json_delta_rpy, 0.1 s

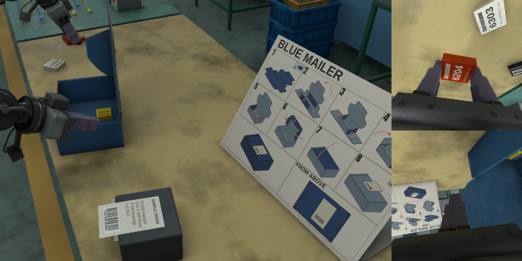R 684 -126 996, 57 60 -56, -72 69 0, 0. L 492 375 967, 28 20 -94, -58 82 0, 51. Base. Camera 928 -792 1489, -3 80 -60, 100 4 0

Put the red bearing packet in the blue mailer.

{"left": {"position": {"x": 6.1, "y": -22.0, "z": 2.9}, "rotation": {"roll": 0.1, "pitch": 0.1, "yaw": -1.8}, "grip": 0.46}}
